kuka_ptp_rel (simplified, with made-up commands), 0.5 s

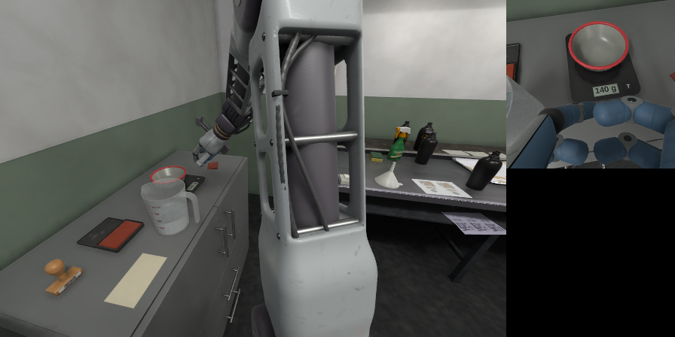R joints 37 14 113 55 42 -5, 842 -222 166, 62 23 -75, 33 -94 -1, 0, tips 0 0 146, 18 11 109, -18 11 109, -18 -11 108. Torso joints 316. Base. Camera 299 120 466, 57 -67 -48, -76 -65 0

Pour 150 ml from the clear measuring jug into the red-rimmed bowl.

PTP_REL {A1 2.62, A2 -12.27, A3 17.62, A4 15.49, A5 6.18, A6 -20.14}
